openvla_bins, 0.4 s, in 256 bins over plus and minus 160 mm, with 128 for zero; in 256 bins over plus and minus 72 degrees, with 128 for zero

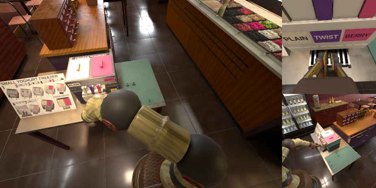R -324 69 933, -15 -18 97, 98 -16 12, 9. Base. Camera 883, 0 -58 -81

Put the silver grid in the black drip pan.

127 132 144 115 130 126 0 128 128 128
